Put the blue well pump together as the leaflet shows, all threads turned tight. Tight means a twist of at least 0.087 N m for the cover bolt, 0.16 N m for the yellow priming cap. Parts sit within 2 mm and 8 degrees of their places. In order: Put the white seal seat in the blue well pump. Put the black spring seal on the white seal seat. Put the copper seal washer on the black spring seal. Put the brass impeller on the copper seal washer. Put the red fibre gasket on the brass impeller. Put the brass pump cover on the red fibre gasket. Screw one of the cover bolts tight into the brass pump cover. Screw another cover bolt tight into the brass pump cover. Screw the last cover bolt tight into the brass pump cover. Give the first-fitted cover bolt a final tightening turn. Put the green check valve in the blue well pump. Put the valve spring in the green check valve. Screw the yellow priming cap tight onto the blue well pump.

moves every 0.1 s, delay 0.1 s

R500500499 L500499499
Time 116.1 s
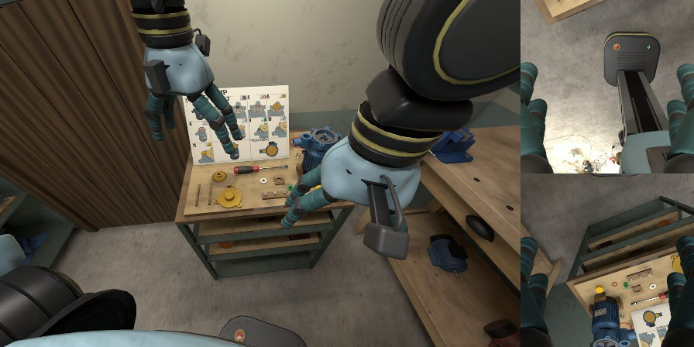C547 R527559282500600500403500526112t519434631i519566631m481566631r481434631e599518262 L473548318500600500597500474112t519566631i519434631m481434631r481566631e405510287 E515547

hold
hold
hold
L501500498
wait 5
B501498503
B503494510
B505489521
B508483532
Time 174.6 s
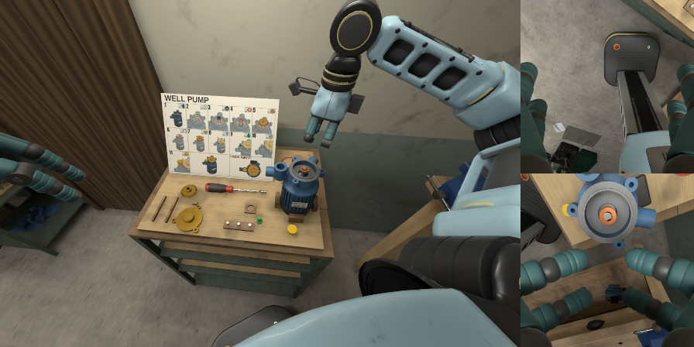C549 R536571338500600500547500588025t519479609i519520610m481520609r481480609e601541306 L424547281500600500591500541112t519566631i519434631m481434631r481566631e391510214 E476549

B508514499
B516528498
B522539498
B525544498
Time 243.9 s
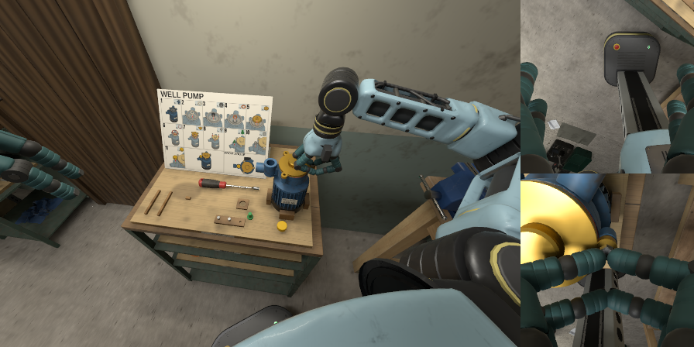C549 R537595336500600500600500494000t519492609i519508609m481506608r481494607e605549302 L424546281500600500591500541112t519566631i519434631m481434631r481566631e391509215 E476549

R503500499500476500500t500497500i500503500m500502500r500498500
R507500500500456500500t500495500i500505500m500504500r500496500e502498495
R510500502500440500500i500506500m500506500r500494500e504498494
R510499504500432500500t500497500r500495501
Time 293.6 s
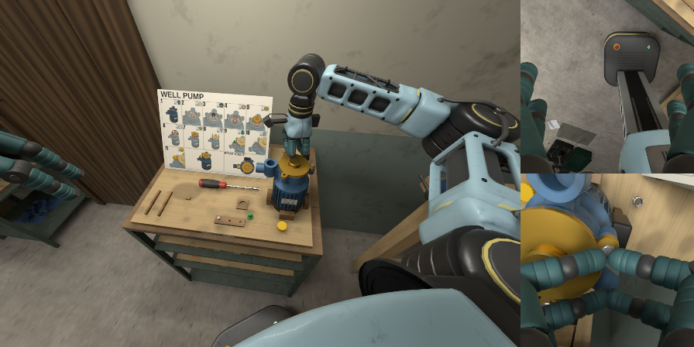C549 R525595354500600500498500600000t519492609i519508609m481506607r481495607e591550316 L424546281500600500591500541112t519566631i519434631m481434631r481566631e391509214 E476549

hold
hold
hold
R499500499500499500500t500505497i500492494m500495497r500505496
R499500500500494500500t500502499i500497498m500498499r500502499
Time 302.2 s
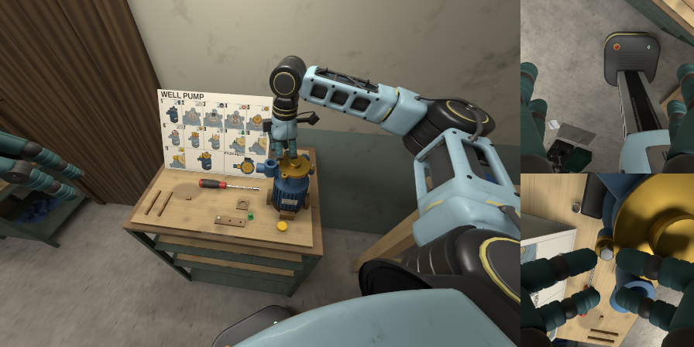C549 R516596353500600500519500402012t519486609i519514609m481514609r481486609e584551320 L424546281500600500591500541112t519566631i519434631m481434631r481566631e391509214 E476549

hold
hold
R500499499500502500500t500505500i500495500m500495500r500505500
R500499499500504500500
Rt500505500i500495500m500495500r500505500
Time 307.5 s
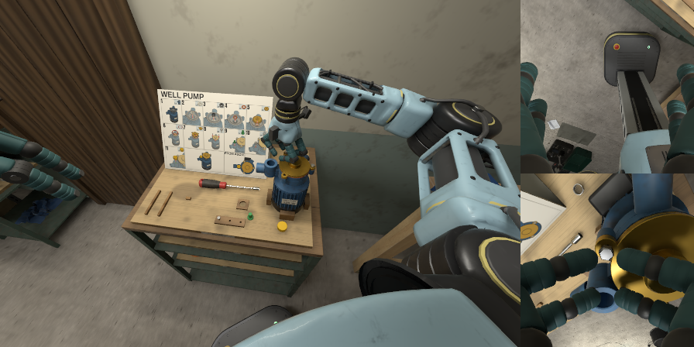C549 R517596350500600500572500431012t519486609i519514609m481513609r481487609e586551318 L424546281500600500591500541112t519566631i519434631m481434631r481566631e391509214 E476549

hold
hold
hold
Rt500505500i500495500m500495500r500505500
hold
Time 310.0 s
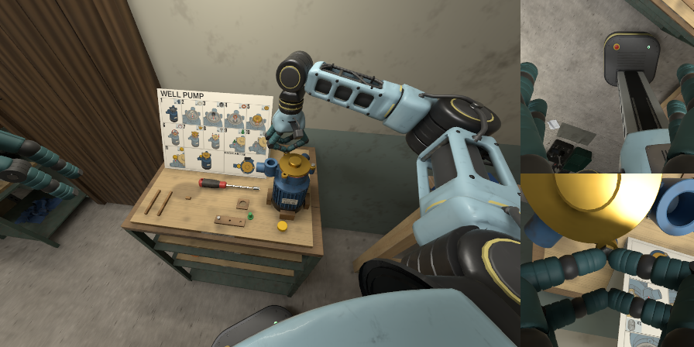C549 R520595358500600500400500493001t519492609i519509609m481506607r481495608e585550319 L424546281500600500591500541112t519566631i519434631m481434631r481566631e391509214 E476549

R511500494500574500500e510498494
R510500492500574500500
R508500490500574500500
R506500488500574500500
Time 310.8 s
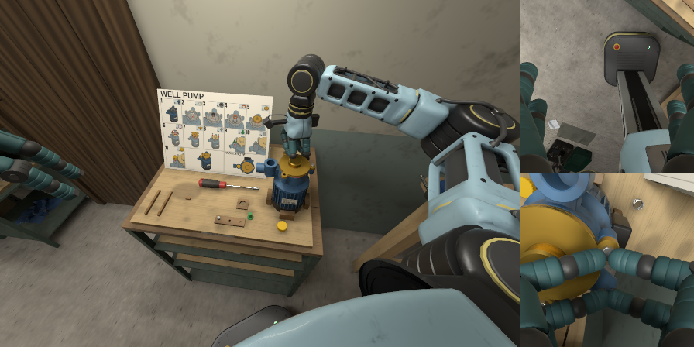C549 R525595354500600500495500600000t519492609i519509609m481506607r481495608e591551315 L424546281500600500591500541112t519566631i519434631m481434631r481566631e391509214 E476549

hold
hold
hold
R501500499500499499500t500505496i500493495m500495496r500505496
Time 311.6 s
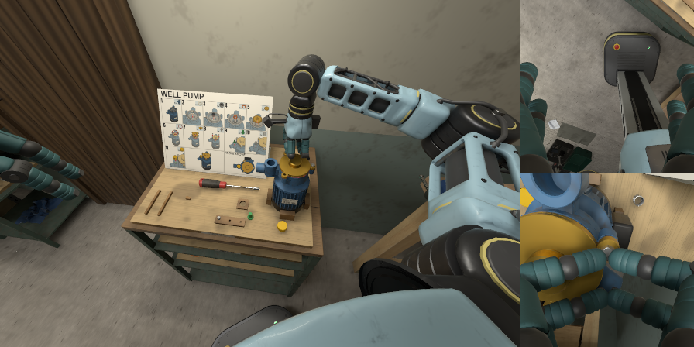C549 R525596354500600500481500598002t519491609i519510609m481508608r481493608e590550316 L424546281500600500591500541112t519566631i519434631m481434631r481566631e391509214 E476549

R494499510500427500500t500495500i500507500m500505500r500494500
R492499509500424500500i500504500m500505501r500495501
R490499507501423500500i500501500r500496501
R489499504501422500500i500499500e489499506
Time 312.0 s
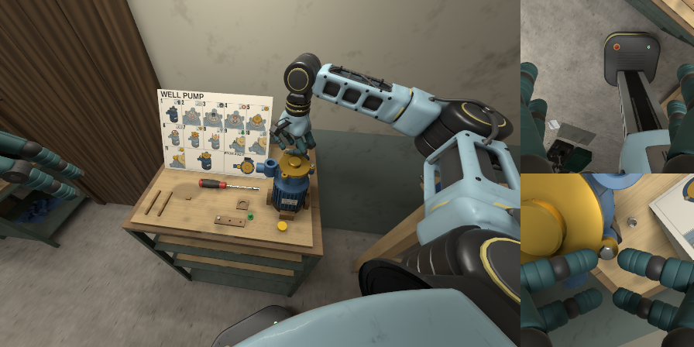C549 R523596357500600500417500556013t519486609i519515609m481513609r481487609e587551318 L424546281500600500591500541112t519566631i519434631m481434631r481566631e391509214 E476549

R488499502500422500500e489499506
R488499499500422500500e490496505
R487500497500422500500
R488500494500422500500
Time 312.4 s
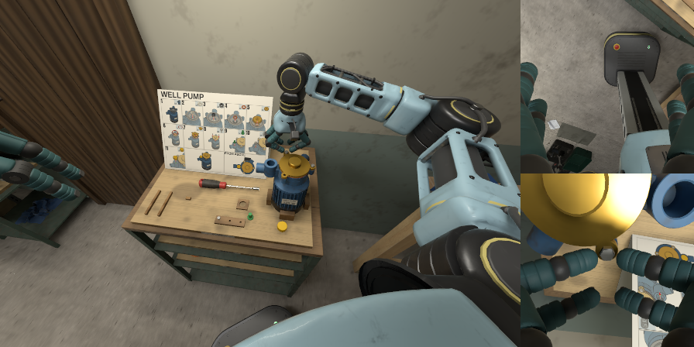C549 R519596358500600500403500475012t519486609i519514609m481514609r481486609e584550319 L424546281500600500591500541112t519566631i519434631m481434631r481566631e391509214 E476549

R489499492500422500500
R492499490500423500500
R494499489500423500500
R496500487500423500500e501498499
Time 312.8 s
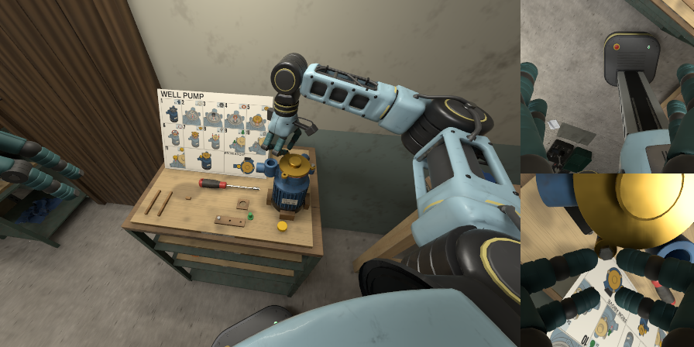C549 R516595356500600500453500412012t519486609i519514609m481514609r481486609e583551320 L424546281500600500591500541112t519566631i519434631m481434631r481566631e391509214 E476549

R498500487500426500500e502498499
R500499490500445500500
hold
hold
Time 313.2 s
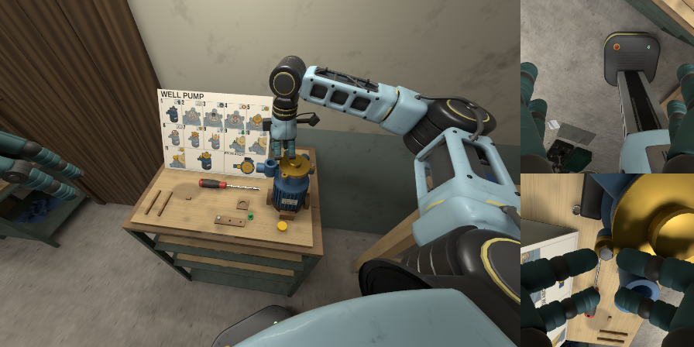C549 R516596353500600500517500401012t519486609i519514609m481514609r481486609e584550320 L424546281500600500591500541112t519566631i519434631m481434631r481566631e391509214 E476549

hold
R500500499
hold
R500500499500501500500t500505500i500495500m500495500r500505500
R500500500500509500500
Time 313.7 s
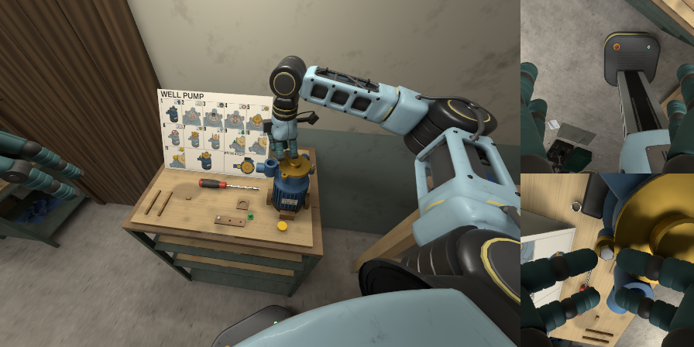C549 R516596353500600500520500402010t519487609i519513609m481513609r481487609e584550320 L424546281500600500591500541112t519566631i519434631m481434631r481566631e391509214 E476549

R500499501500517500500t500505500i500495500m500495500r500505500
R500499501500517500500t500505500i500495500m500495500r500505500
R500499501500515500500t500501500i500495500m500495500r500505500
R500500503500527500500i500499500m500499500r500501500
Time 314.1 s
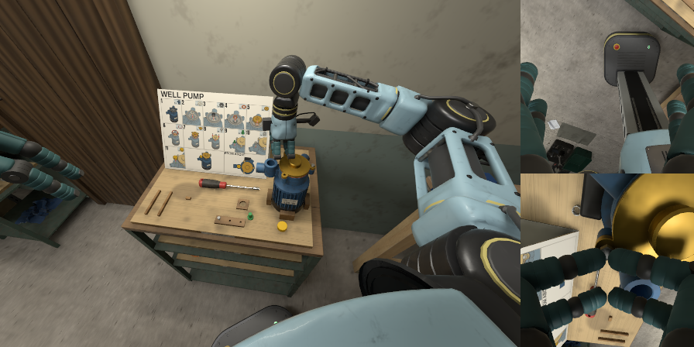C549 R515595353500600500504500400000t519491610i519508609m481507609r481493609e584550320 L424546281500600500591500541112t519566631i519434631m481434631r481566631e391509214 E476549

R502501506500545500500t500503497i500497497m500498497r500503497
R503501509500562500500
R505500509500570500500i500496497m500497497e501499499
R508500509501573500500t500504498m500497498r500503498e502498499
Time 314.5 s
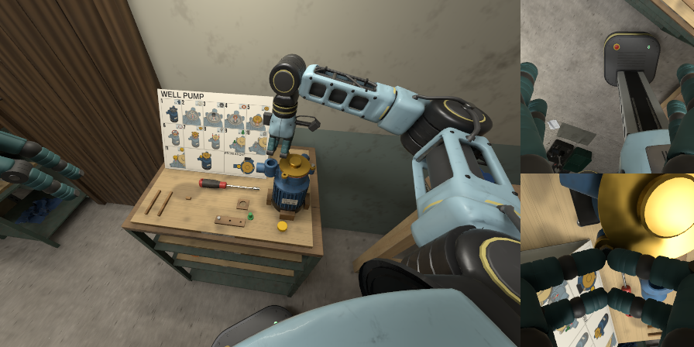C549 R516596356500600499451500413000t519491609i519508609m481507608r481494608e583551320 L424546281500600500591500541112t519566631i519434631m481434631r481566631e391509214 E476549

R510500507501574500500i500495497m500496498r500504498e504498498
R511500505501574500500t500505497i500494496r500504497e504499498
R512500503500574500500i500493496m500495497r500505497e506501497
R512500500500574500500e509500495
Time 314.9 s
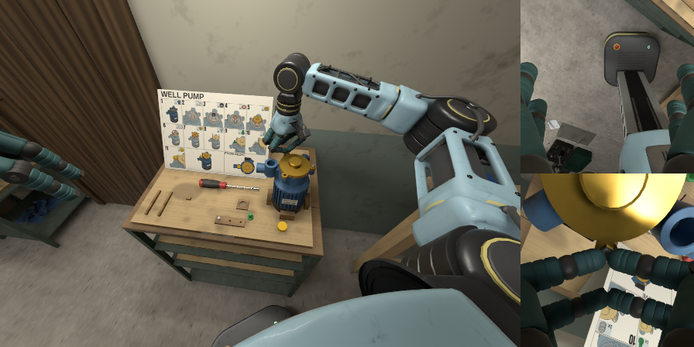C549 R519596358500600500404500474000t519492609i519508609m481506608r481494608e584550319 L424546281500600500591500541112t519566631i519434631m481434631r481566631e391509214 E476549

R513500498500574500500t500506496i500492494m500494496r500506495
R512500495501574500500
R511500493501574500500t500507496i500491493m500493495r500507495
R510500491501574500500
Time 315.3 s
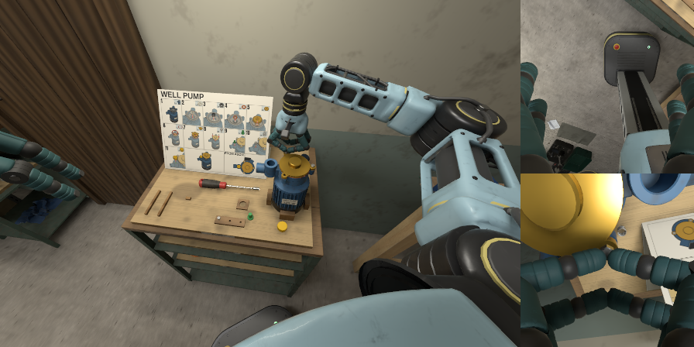C549 R523596358500600500414500551000t519492609i519508609m481506607r481494608e587551317 L424546281500600500591500541112t519566631i519434631m481434631r481566631e391509214 E476549

R508500489500574500500e509500494
R506500488500574500500e508499495
R504500488500570500500e506498496
R502500490500552500500
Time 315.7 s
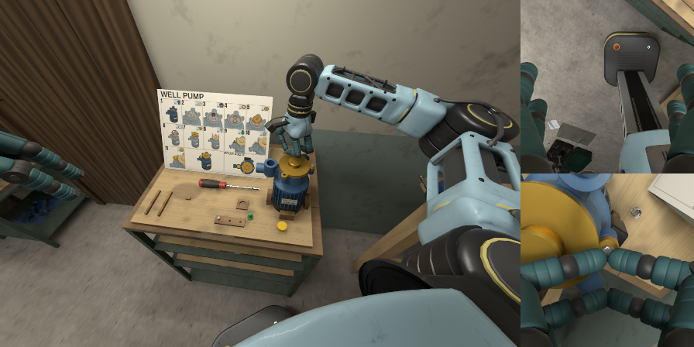C549 R525596355500600500476500597000t519492609i519509609m481505607r481494608e590550316 L424546281500600500591500541112t519566631i519434631m481434631r481566631e391509214 E476549

hold
hold
hold
hold
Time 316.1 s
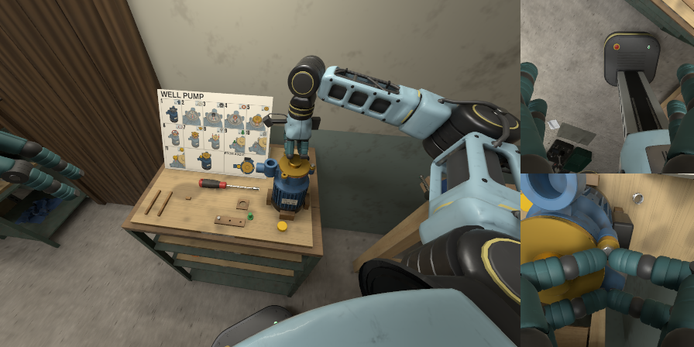C549 R525596353500600500502500600000t519492609i519509609m481505607r481494608e591550315 L424546281500600500591500541112t519566631i519434631m481434631r481566631e391509214 E476549

hold
R500500499t500505496i500492494m500495496r500505496
R500500500500495500500t500502499i500497498m500498499r500502499
R500500503500476500500t500499500i500501500m500501500r500499500
R499500506500455500500t500496500i500504500m500503500r500497500
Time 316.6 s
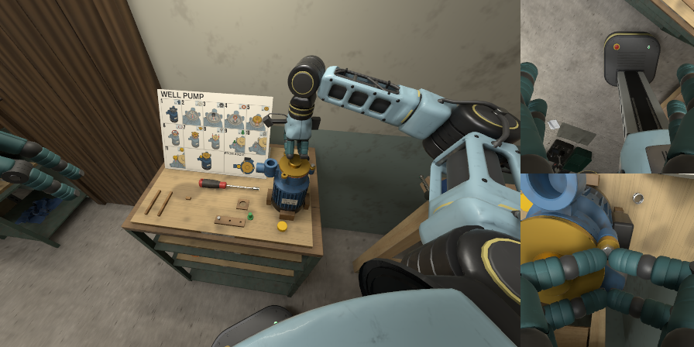C549 R525596354500600500495500600001t519492609i519509609m481506608r481494608e591550315 L424546281500600500591500541112t519566631i519434631m481434631r481566631e391509214 E476549

R497500509500438500500t500494500i500506500m500505500r500495500
R494500509500430500500t500494500m500506500r500494500
R492499508500428500500t500497500i500502500m500505501e489498506
R491499506501427500500r500497501e490497506
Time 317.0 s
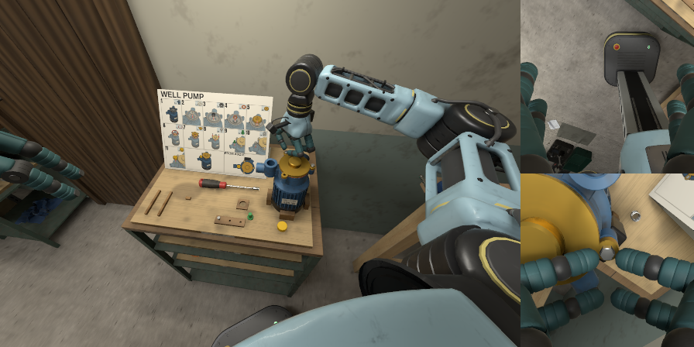C549 R524596357500600499433500574012t519486609i519514609m481512608r481488608e588551317 L424546281500600500591500541112t519566631i519434631m481434631r481566631e391509214 E476549

R490499505501426500500
R489499503501426500500
R488500501500426500500r500499500
R488500498500426500500
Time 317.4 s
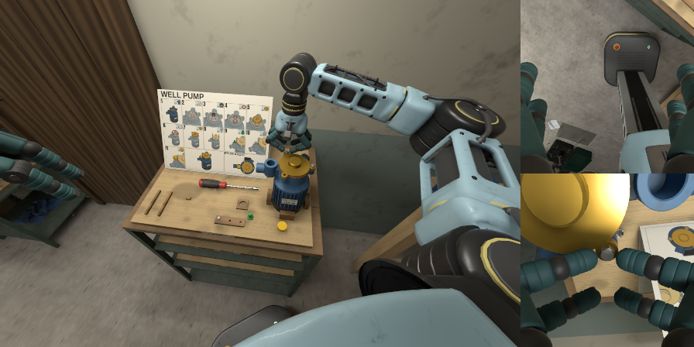C549 R520596358500600500400500504012t519486609i519514609m481513609r481487609e585551319 L424546281500600500591500541112t519566631i519434631m481434631r481566631e391509214 E476549

R489500496500426500500e493499503
R490499493500426500500m500501500
R491499491500426500500
R492499489500426500500
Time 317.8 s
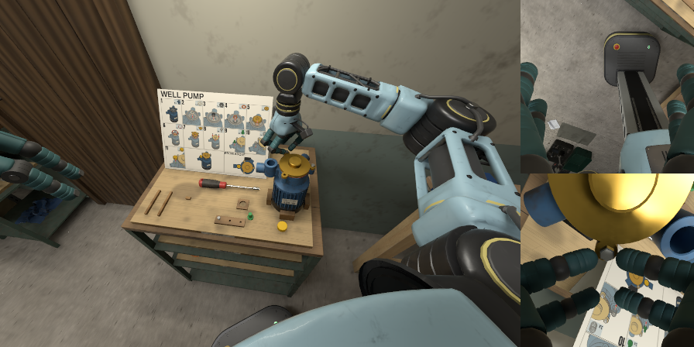C549 R517596357500600500427500431012t519486609i519514609m481514609r481486609e583550320 L424546281500600500591500541112t519566631i519434631m481434631r481566631e391509214 E476549

R494499488500426500500
R497499488500426500500e501498499
R499500487500426500500
R502500487500426500500
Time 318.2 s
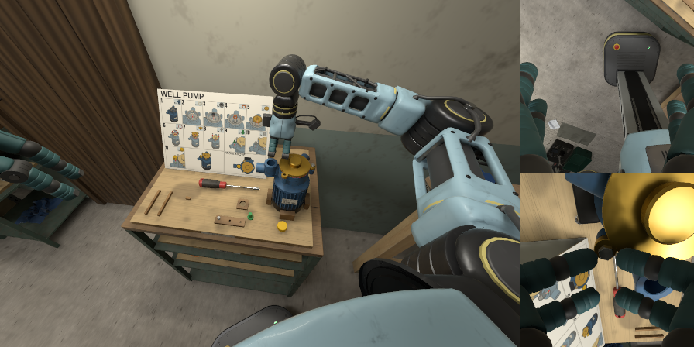C549 R515596353500600500499500400012t519486609i519514609m481514609r481486609e584550320 L424546281500600500591500541112t519566631i519434631m481434631r481566631e391509214 E476549

R504500487500426500500
R506499489500430500500
R505499492500448500500
hold
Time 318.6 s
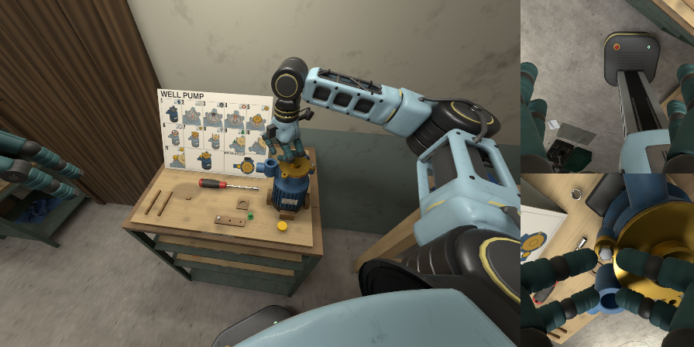C549 R517596350500600500567500425012t519486609i519514609m481514609r481486609e586551319 L424546281500600500591500541112t519566631i519434631m481434631r481566631e391509214 E476549

hold
hold
hold
hold
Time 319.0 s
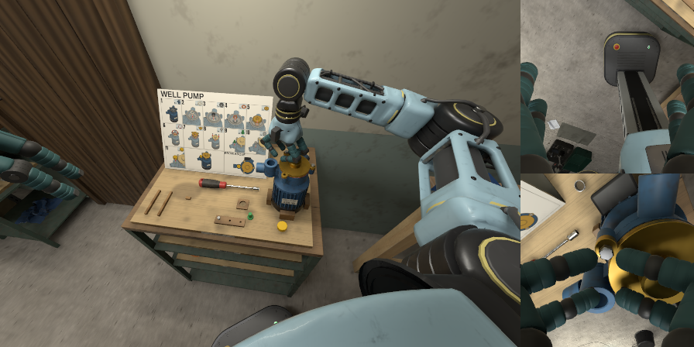C549 R517596350500600500575500433012t519486609i519514609m481514609r481486609e586551318 L424546281500600500591500541112t519566631i519434631m481434631r481566631e391509214 E476549

Rt500505500i500495500m500495500r500505500
hold
Rt500505500i500495500m500495500r500505500
Rt500505500i500495500m500495500r500505500
Rt500500499i500495500m500495500r500505500
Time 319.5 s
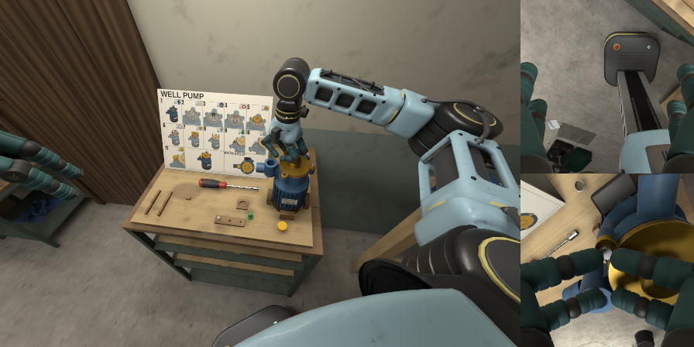C549 R517596350500600500574500433002t519491609i519509609m481509609r481491609e586551318 L424546281500600500591500541112t519566631i519434631m481434631r481566631e391509214 E476549

Rt500501499i500499500m500497500r500502500
R500500499500503500500t500503498i500496497m500498498r500502498
R497501502500522500500t500504498m500498497r500502497
R496500505500544500500t500504498i500496497m500497497r500503497e493496503
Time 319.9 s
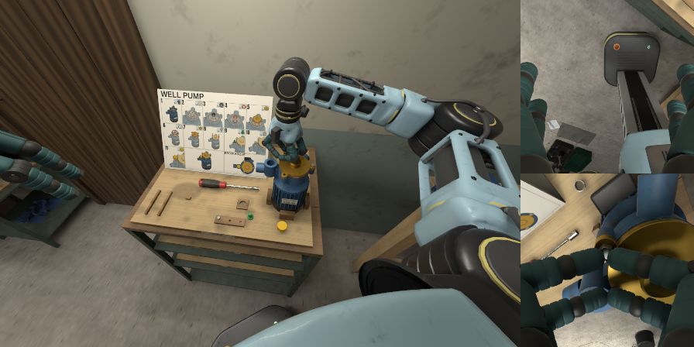C549 R517595350500600500573500432001t519491609i519508610m481507609r481493609e586551319 L424546281500600500591500541112t519566631i519434631m481434631r481566631e391509214 E476549

R495500508500561501500t500505497i500495496r500503497
R496500510500570501500i500494495m500496497r500504497
R498500511500573500500i500493495
R501500511500574500500
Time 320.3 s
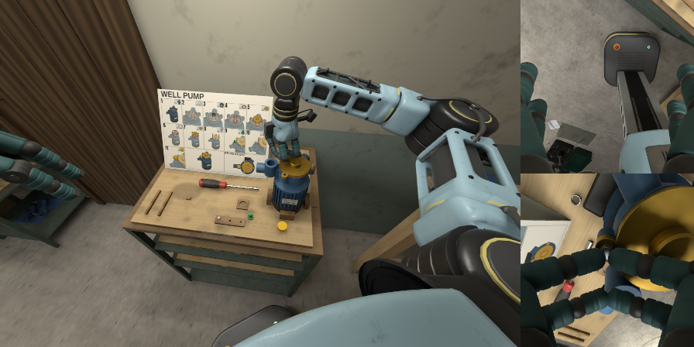C549 R516596353500600500520500402001t519491609i519509609m481506608r481494608e584551320 L424546281500600500591500541112t519566631i519434631m481434631r481566631e391509214 E476549

R503500510500574500500t500506496i500492494m500495496r500505496
R506500509500574500500e499498500
R508500508501574500500i500490493m500494496r500506496
R509500507501574500500
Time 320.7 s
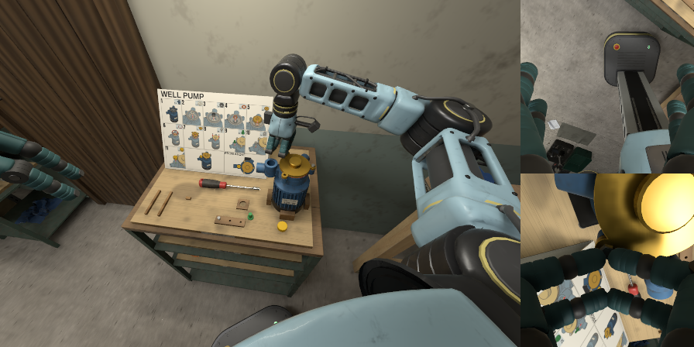C549 R516596356500600499444499417001t519491609i519509609m481506607r481494607e583551320 L424546281500600500591500541112t519566631i519434631m481434631r481566631e391509214 E476549

R511500505501574500500t500507495i500490492m500493495r500507495
R512500503500575500500
R512500501500575500500e507499496
R513500498500575500500e509499495
